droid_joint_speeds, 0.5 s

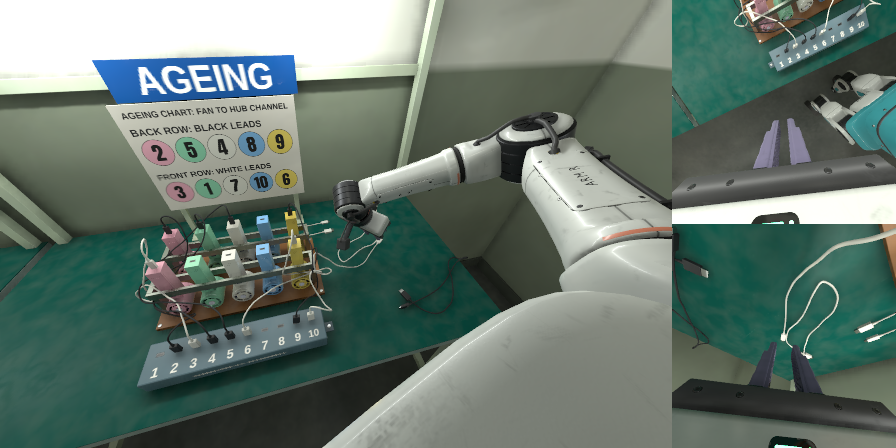R joints 95 49 -118 102 -121 86 129, 501 -396 85, 21 -53 -82, 93 36 0, 28. L joints 118 67 -84 120 117 -111 25, 329 292 340, 0 0 -100, -56 -83 0, 14. Torso joints 390. Base. Head -31 42. Camera 141 -43 565, 63 -39 -67, -52 -85 0

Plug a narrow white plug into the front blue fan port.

[-0.21, -0.04, -0.13, -0.16, -0.19, -0.28, 0.06, 0.78, 0.00, 0.00, 0.00, 0.00, 0.00, 0.00, 0.00, 0.89, 0.001, 0.000, 0.000, 0.000, 0.00, 0.00]
